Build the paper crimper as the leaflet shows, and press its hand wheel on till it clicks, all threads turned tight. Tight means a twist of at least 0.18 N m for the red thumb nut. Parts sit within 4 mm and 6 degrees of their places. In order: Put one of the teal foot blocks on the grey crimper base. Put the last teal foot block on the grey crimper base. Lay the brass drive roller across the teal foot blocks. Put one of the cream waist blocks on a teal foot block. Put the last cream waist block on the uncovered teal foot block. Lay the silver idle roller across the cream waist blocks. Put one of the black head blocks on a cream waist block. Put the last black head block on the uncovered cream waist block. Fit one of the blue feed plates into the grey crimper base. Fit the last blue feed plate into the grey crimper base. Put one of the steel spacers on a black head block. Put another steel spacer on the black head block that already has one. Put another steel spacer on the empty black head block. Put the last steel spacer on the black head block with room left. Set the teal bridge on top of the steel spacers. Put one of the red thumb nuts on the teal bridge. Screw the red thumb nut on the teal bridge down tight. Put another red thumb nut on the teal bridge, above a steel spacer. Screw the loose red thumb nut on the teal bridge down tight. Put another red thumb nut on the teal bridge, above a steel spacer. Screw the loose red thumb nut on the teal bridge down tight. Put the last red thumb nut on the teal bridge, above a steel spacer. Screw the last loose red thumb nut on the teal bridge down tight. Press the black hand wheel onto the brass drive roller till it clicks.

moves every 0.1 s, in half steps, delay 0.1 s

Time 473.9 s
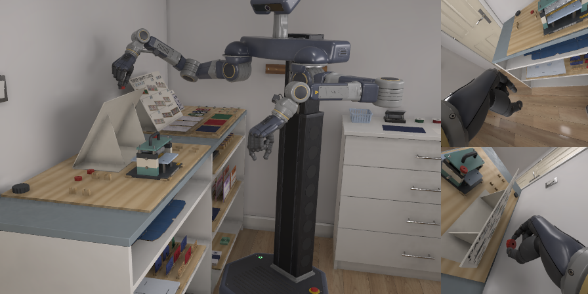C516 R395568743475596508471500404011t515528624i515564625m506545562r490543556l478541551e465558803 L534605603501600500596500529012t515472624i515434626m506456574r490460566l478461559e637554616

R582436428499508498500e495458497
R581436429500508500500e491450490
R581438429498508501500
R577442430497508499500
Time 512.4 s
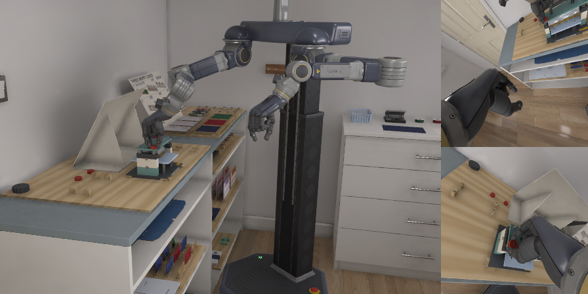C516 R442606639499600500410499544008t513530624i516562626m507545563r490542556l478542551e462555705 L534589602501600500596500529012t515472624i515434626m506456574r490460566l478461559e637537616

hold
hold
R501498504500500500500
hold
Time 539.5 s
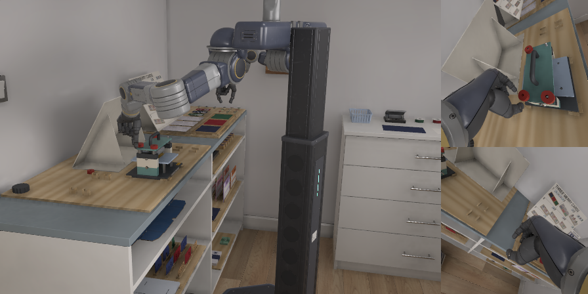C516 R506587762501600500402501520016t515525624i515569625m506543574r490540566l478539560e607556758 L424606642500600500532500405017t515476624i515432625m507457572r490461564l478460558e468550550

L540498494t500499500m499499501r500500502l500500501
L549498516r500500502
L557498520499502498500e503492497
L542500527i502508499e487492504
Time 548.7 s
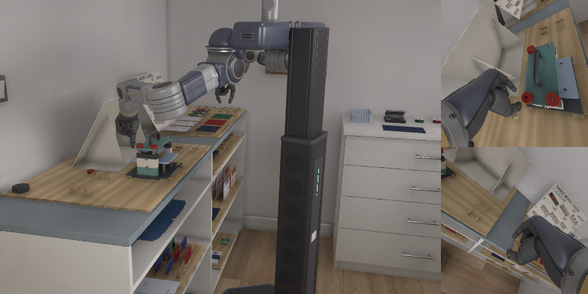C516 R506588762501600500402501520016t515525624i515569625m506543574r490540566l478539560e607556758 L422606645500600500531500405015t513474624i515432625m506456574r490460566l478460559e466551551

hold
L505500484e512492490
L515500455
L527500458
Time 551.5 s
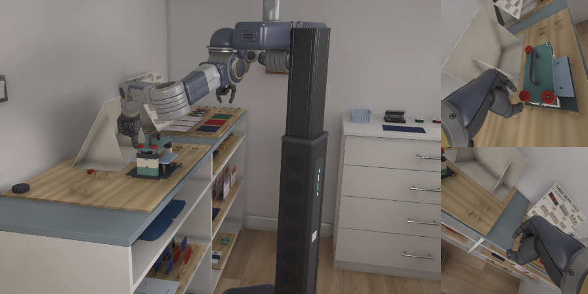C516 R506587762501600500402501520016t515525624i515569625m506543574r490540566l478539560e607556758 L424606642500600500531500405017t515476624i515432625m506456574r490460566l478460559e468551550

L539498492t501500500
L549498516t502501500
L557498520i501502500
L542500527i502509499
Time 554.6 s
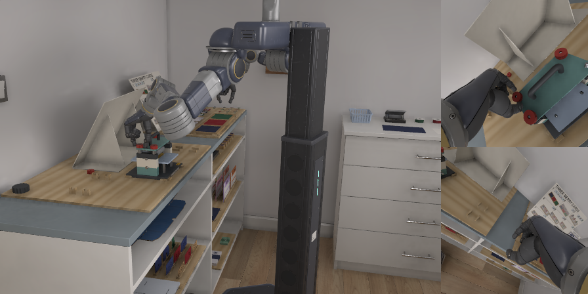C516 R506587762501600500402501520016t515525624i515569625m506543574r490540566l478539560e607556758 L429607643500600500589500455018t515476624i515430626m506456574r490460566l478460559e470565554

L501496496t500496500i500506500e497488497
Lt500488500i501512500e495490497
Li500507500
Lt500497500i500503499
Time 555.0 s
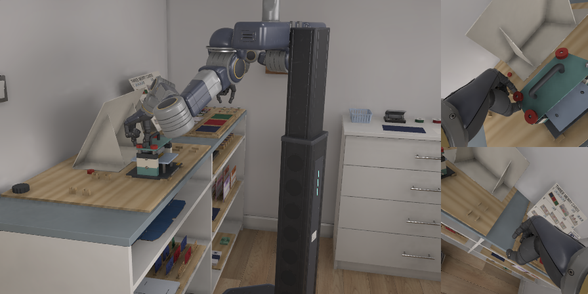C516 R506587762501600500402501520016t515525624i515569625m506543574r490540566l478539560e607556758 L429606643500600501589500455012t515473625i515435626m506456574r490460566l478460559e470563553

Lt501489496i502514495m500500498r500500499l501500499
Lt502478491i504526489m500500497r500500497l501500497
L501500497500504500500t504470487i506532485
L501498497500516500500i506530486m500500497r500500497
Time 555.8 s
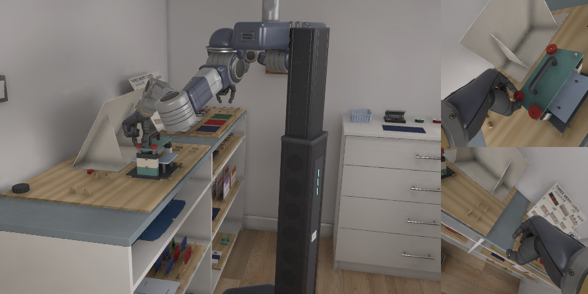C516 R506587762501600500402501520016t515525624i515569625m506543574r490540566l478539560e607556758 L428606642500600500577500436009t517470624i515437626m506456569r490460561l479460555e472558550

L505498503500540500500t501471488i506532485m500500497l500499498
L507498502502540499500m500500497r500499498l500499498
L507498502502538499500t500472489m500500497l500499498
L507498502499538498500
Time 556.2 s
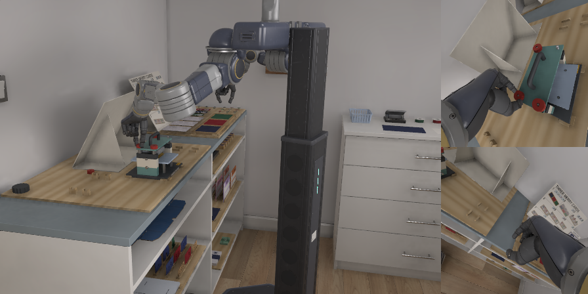C516 R506587762501600500402501520016t515525624i515569625m506543574r490540566l478539560e607556758 L428606642499600500556500417008t518469624i515436626m506456565r490459558l478459552e472551548

L509498501499540498500t498472489i506532486m500499498r499499499
L509498501500540500500
L509498501502540499500
L511500501501542497500r500499499e483504512
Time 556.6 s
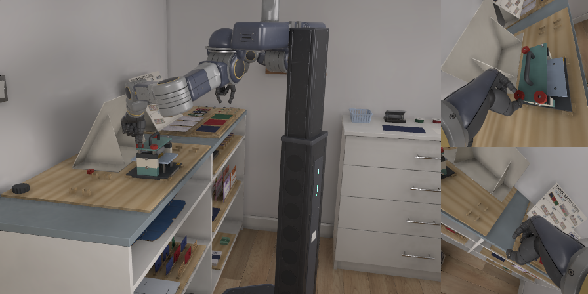C516 R506587762501600500402501520016t515525624i515569625m506543574r490540566l478539560e607556758 L428606642499600500534500406009t518469624i515436626m506455563r490458557l478458551e470548548

L511500503499538498500
L511498503499524498500t496474489i506533485r500499499
hold
hold
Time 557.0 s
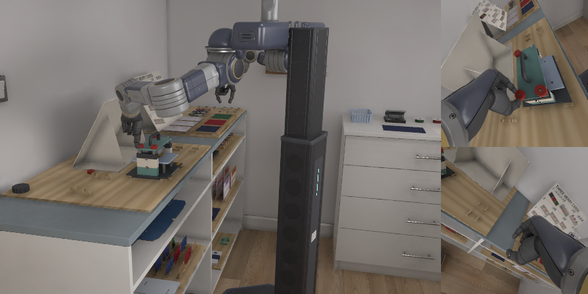C516 R506587762501600500402501520016t515525624i515569625m506543574r490540566l478539560e607556758 L427606642499600501511501401006t514467623i515437626m506455563r490458556l478458551e468549550

Lt507481492i506531484
L505498496500500500500i505527487
Lt507493498i505527487
L508496491i505527487
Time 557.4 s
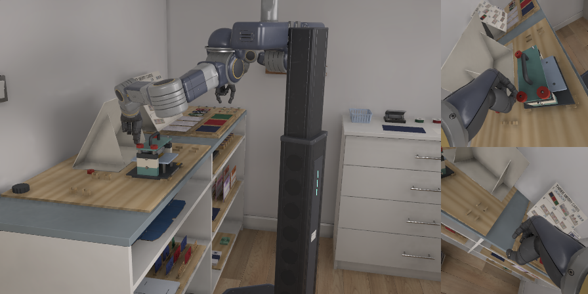C516 R506588763501600500402501520016t515525624i515569625m506543574r490540566l478539560e607556758 L426606644499600501511501401000t511449616i516444624m506455563r490457556l478458551e468549550

Lt506492497
Lt506491497i506529486
L501498497500500500500t506490496i506530485
L503498497
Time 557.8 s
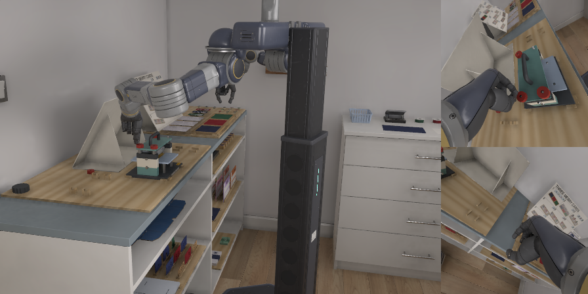C516 R506588762501600500402501520016t515525624i515569625m506543574r490540566l478539560e607556758 L426606644498600502511502401000t512449617i516444625m506455563r490457556l478458551e468550550

Lt506489494
Li506528486
Lt506489493i506527486
L501498497500500500500t506490493i507527486
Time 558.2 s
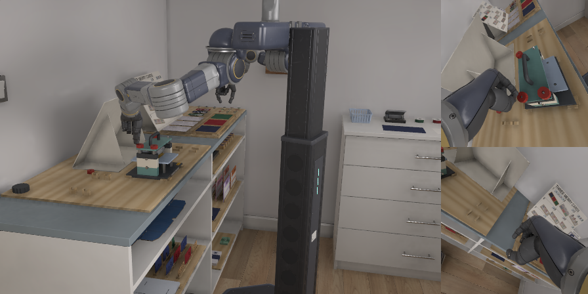C516 R506587762501600500402501520016t515525624i515569625m506543574r490540566l478539560e607556758 L426606644497600502511503401000t511449618i516445625m506455563r490457556l478458551e467550550

Lt506490493
Lt506490493i507525487
Lt506490493i507523488
Lt506491493i507522488
Lt505495496i505517492m500500501r500500501l500500501
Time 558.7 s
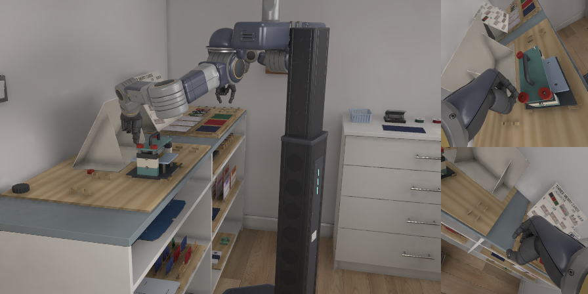C516 R506587762501600500402501520016t515525624i515569625m506543574r490540566l478539560e607556758 L426605644497600503511503401000t511452616i517448624m506455563r490457556l478458551e467550550

L505502494t503509501i503500500m500501505r500502503l500500503
Lt502522504i500482504m500501509r500502506l501502506
Lt502525504i500477505m500501509r500502508l501502507
Lt501519505i499478503m500500506
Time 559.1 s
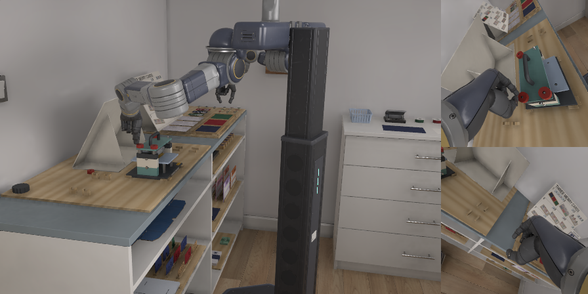C516 R506587762501600500402501520016t515525624i515569625m506543574r490540566l478539560e607556758 L426605644497600503511503401000t513463617i517439626m506456570r490459561l478460555e467550550

Lt502514505i499492500m500500503r500500504l500501503
Lt501504503i499500499
Lt500500502i499503499
L508500498497492497500i500503499
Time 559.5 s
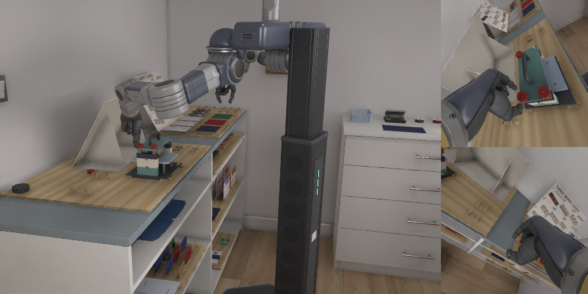C516 R506587762501600500402501520016t515525624i515569625m506543574r490540566l478539560e607556758 L426606644497600502511503401023t515479623i516427628m506456574r490460566l478461559e467550550

L519502492496480495500t500498501i500502499
L518502490497468497500i499501499
L510500493497464499500e511476488
L505500496500474500500t500499500
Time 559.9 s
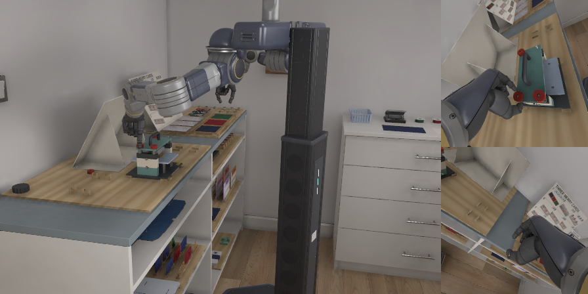C516 R506587762501600500402501520016t515525624i515569625m506543574r490540566l478539560e607556758 L428606643500600500525500403020t514478624i516429626m506456574r490460566l478461560e469548549

L502500499
L500500500500498500500
hold
L502498499
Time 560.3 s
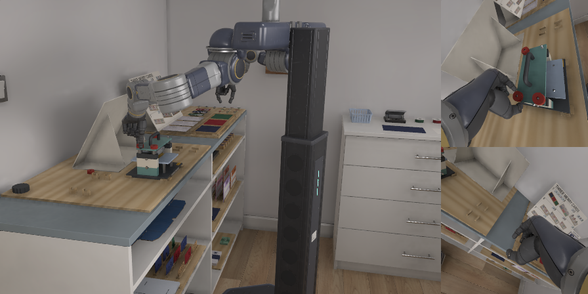C516 R506587762501600500402501520016t515525624i515569625m506543574r490540566l478539560e607556758 L429606642500600500536500407019t514477624i515429626m506456574r490460566l478461560e470546548

hold
L503498501
Lt500497501i500507500
L500498500t501490500i501512500
Lt500490500i500507500
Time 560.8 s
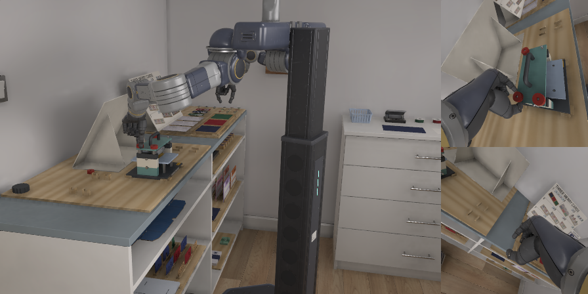C516 R506587762501600500402501520016t515525624i515569625m506543574r490540566l478539560e607556758 L429606643500600500536500407016t515475624i515433626m506456574r490460566l478461560e469546548

Lt500494500i500503500
Lt501490497i502515495m500500499r500500499l501500499
Lt503479492i505526489m500500497r500500497l501500497
L502500499500502500500t503472488i506533484
L504500499500518500500i504531485m500500497r500500497l501500497
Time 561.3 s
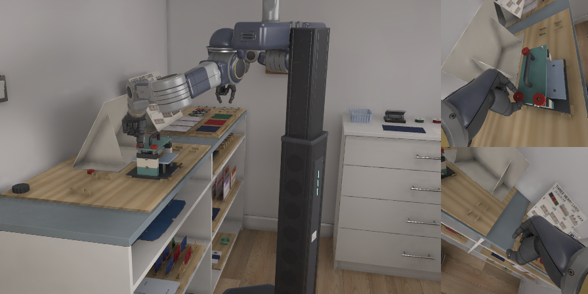C516 R506587762501600500402501520016t515525624i515569625m506543574r490540566l478539560e607556758 L428606643500600500536500407010t515471624i518437626m506456573r490460565l479461558e469546548

L506500498500532500500t503470488i501532485m500500497r500500497l501500497
L503498497500538500500m500500497
L501498497500540500500m500500497r500500497l500500498
L501500497500540500500m500500497r500499497l500500498
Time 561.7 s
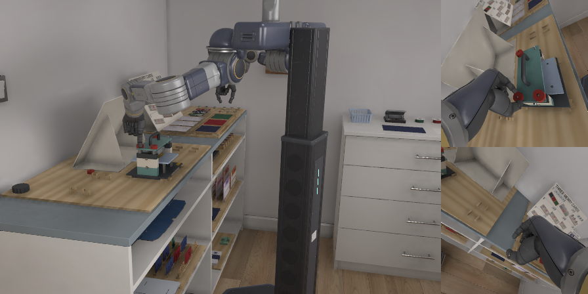C516 R506587762501600500402501520016t515525624i515569625m506543574r490540566l478539560e607556758 L429606643500600500517500402009t517471624i515437626m506456569r490460561l480461555e468548549

L504498499500538500500
L504498499500538500500t497471489m500500497r500499498l500499498e474502518
L506500498499540498500
L506500498499540498500t493472489i507534484m500500497r499499498
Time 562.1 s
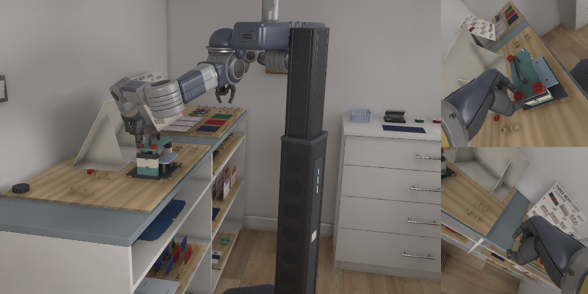C516 R506587762501600500402501520016t515525624i515569625m506543574r490540566l478539560e607556758 L428606643499600500492500400009t522470624i515437626m507456566r490459558l479461553e464550552

L506498498500536500500
L508498498500522500500t490473489m500499498r500499499l500499499
L510500497499510498500
hold
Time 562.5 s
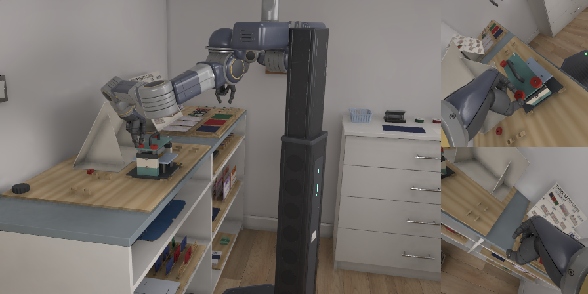C516 R506588762501600500402501520016t515525624i515569625m506543574r490540566l478539560e607556758 L427606643499600501466500406008t520469624i515437626m507456563r490458556l479460551e460551556

Lr499499499l500499500
L504498499500500500500
hold
hold
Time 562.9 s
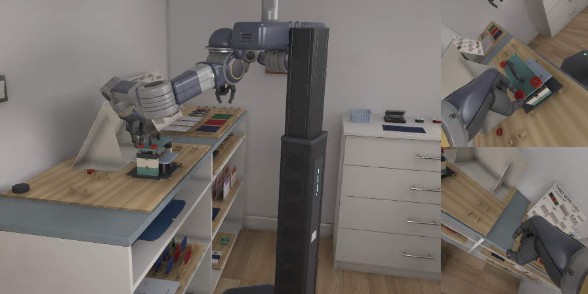C516 R506587762501600500402501520016t515525624i515569625m506543574r490540566l478539560e607556758 L427606643499600501465501406008t519469624i515437626m507455562r490457556l478458551e459552556

Lt493473489
L502498499500500500500
hold
Lt503480492i506533483
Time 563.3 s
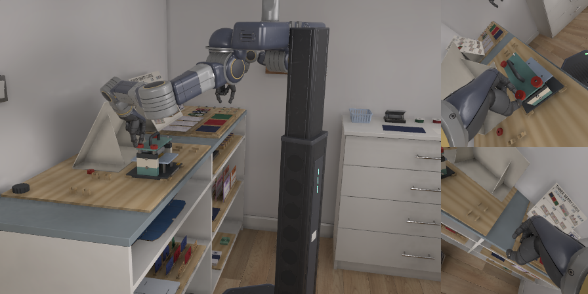C516 R506587762501600500402501520016t515525624i515569625m506543574r490540566l478539560e607556758 L427606643499600502466501406007t516468623i515438626m507455562r489457556l478458551e459552556

Lt508492497i506528486
Lt508492497
hold
Lt505496498i505523489m500500501r500500501
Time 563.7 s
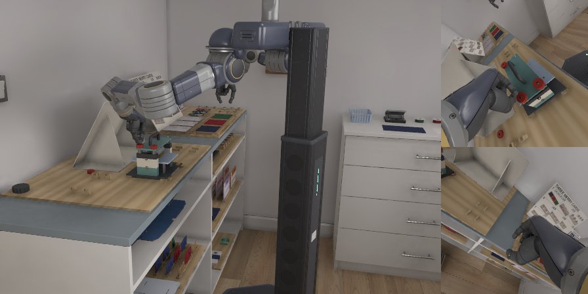C516 R506588763501600500402501520016t515525624i515569625m506543574r490540566l478539560e607556758 L427606645499600502465502406000t512449617i516446625m507455562r489457556l478458551e459552557

Lt504509502i503508496m500502504r500501504l500501501
Lt503523505i500490501m500503507r501502509l501501504
Lt503528506i500483502m500501510r500501506l501502505
Lt504530507i498483502
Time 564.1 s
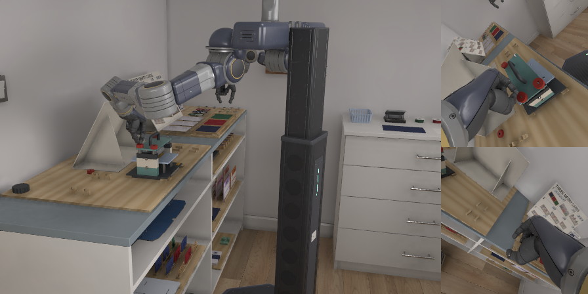C516 R506588762501600500402501520016t515525624i515569625m506543574r490540566l478539560e607556758 L427606645499600502465502406000t511453616i517441625m507458568r490459562l478459553e459552557

Lt507529507i499491501r500500502
Lt504512503i499499500m499499502r500501503l500500502
Lt500499500r500500502
L503500501497488499500t499493499i500502499m500500501r500500501l500500502
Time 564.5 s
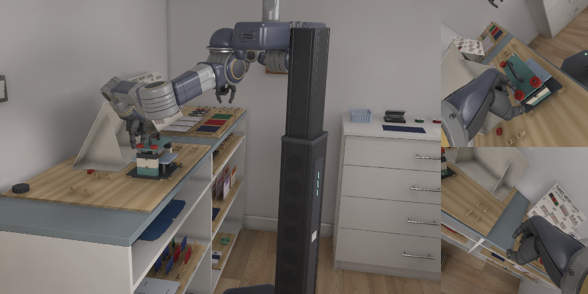C516 R506587762501600500402501520016t515525624i515569625m506543574r490540566l478539560e607556758 L427606643499600502466501406027t516485625i516428627m506456574r490460565l478460557e460552556

L508500498497466499500t499493499i500501499l500500502
L511498495498448501500i499501499e537488470
L509498495500442500500i499500500e535482472
L504498499500442500500e528480477
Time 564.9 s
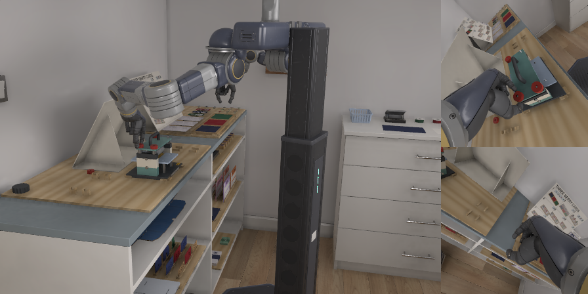C516 R506587762501600500402501520016t515525624i515569625m506543574r490540566l478539560e607556758 L429606643500600499493499400019t515477624i515430626m506456574r490459566l478460559e464551553

L500500500500442500500
L500500500502456499500t500499501
L503498501503480501500
hold
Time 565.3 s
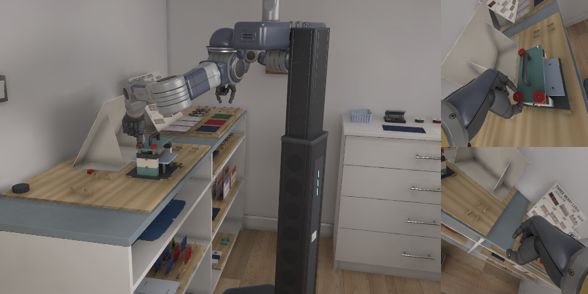C516 R506587762501600500402501520016t515525624i515569625m506543574r490540566l478539560e607556758 L429606643500600500529500404019t515476624i515430626m506456574r490459566l478460559e469547549

L502498499500500500500
hold
L501500497
hold
L501500497t500492500i501510500
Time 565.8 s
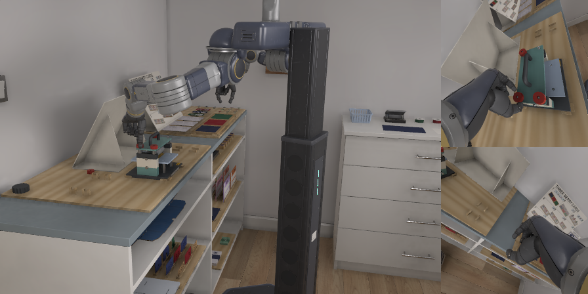C516 R506587762501600500402501520016t515525624i515569625m506543574r490540566l478539560e607556758 L429606643500600500529500404018t515476624i515430626m506456574r490459566l478460559e469547548

Lt500496499i501506499
Lt501487497i502514497m500500498r500500499l501500499
Lt502477492i503522491m500500497r500500497l501500497
Lt503469488i505530487m500500497
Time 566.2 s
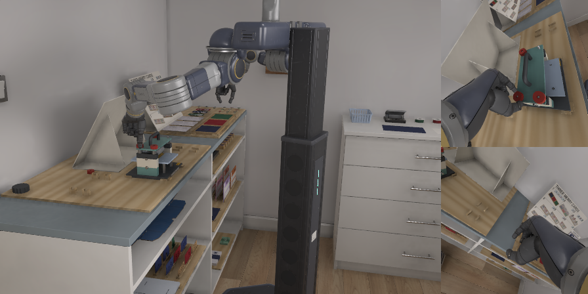C516 R506587762501600500402501520016t515525624i515569625m506543574r490540566l478539560e607556758 L429606643500600500529500404012t515472624i516435626m506456574r490459566l478460559e469547548

Lm500500497r500500497
L501498497498506501500m500500497r500500497l501500498
L501498497498520501500m500500497l501499498e489498505
L502498499500532500500m500500497r500500497l500499498
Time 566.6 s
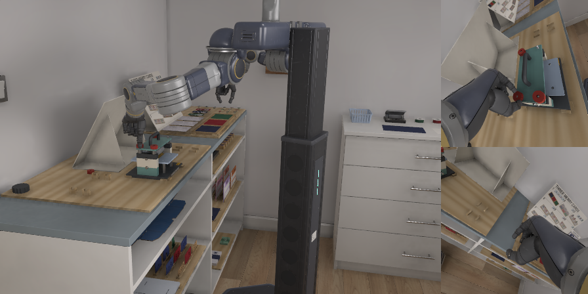C516 R506587762501600500402501520016t515525624i515569625m506543574r490540566l478539560e607556758 L429606643500600500525500403009t515470624i515437625m507456570r490460561l479460555e469547549

L502498499502536499500
L502498499502536499500t501471488m500500497r500499497l500500498
L504498499500536500500e479506515
L504498501500534500500t497471488m500500497r500499498l500499498
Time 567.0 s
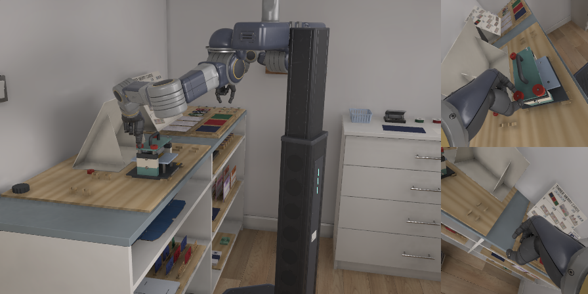C516 R506587762501600500402501520016t515525624i515569625m506543574r490540566l478539560e607556758 L428606643500600500499500400009t520470624i515437625m507456566r490459558l479459553e466550551

L504498501500534500500
L506498500500536500500t494472489i506530487m500499498r500499498l500499499
L506498498500538500500
L506498498499530498500t491473489r499499499l500500499e478496515
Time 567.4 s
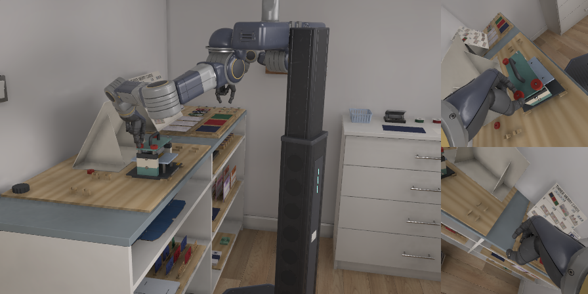C516 R506587762501600500402501520016t515525624i515569625m506543574r490540566l478539560e607556758 L428606643500600501477501403008t523469624i515436625m507456564r490458557l478458552e462551554

hold
hold
hold
L504498499500500500500
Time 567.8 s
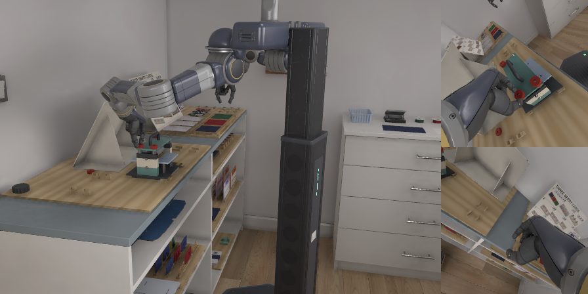C516 R506587762501600500402501520016t515525624i515569625m506543574r490540566l478539560e607556758 L427606643500600501465501406008t519469624i515436625m507455563r490458556l478458551e459551556

hold
Lt495474489i506531486r500499500
hold
L502498499500500500500
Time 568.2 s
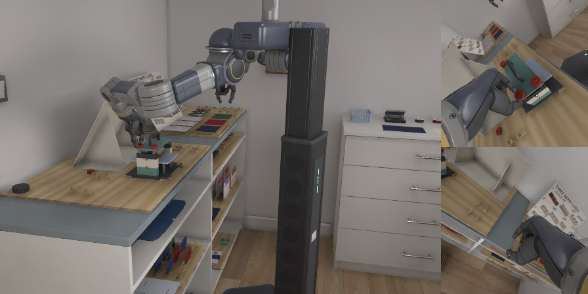C516 R506587762501600500402501520016t515525624i515569625m506543574r490540566l478539560e607556758 L427606643500600501466501406008t518468623i515436625m507455563r490457556l478458551e459551556

Lt505480492
Lt507491497i505525488
hold
Lt507492497i505525488
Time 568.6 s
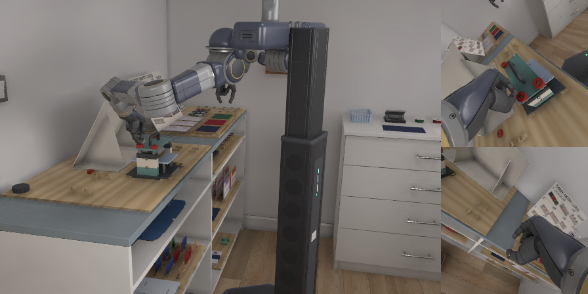C516 R507588763501600500402501520016t515525624i515569625m506543574r490540566l478539560e607556758 L427606645500600502465502406000t511448616i516443624m507455563r490457556l478458551e459551557

hold
Lt506492496i506526487
Lt506493496i506525488
Lt505503500i504515494m500500502r500501502l500501501
Lt504519505i501498500m500501504r500502505l501501503
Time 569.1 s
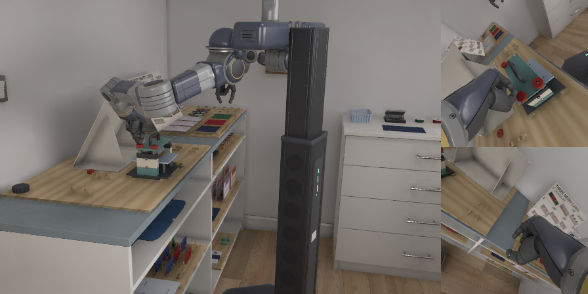C516 R506588763501600500402501520016t515525624i515569625m506543574r490540566l478539560e607556758 L427606645500600502465502406000t511448616i516443624m507455563r490457556l478458551e459551557

Lt503529507i500487502m499501509r500502505l501502507
Lt503530508i497486502m499500506r500501504l501501505
Lt505532508i498488501m500500506
Lt506522504i499496500m500500502r500500502l500500502
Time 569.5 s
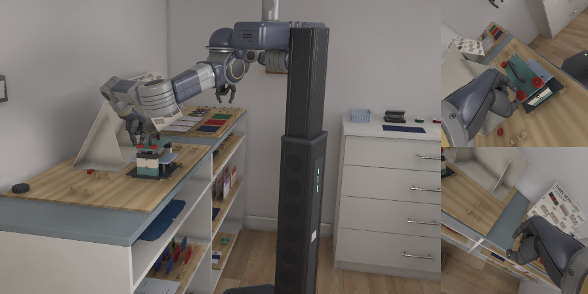C516 R506588762501600500402501520016t515525624i515569625m506543574r490540566l478539560e607556758 L427606644500600501465501406007t511466621i516432626m506456571r490459561l479461556e459551556

Lt501504501i499500500m500500502r500500502
L503500501498496501500t499495500m500500502r500500502l500500502
L506500500497476499500t498492500r500500502
L510500497497454499500t499494500m500500501
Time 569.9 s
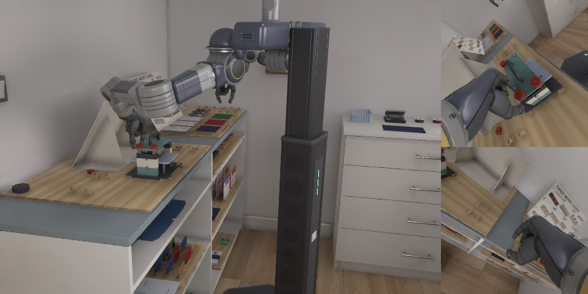C516 R506587762501600500402501520016t515525624i515569625m506543574r490540566l478539560e607556758 L427606643500600501467501406025t516482624i515428627m506456573r490459564l478461558e459551556

L510498497500444500500e537484470
L505498496501442502500i500501499r500501501e533478473
L501500497500442500500
L501500502500448500500
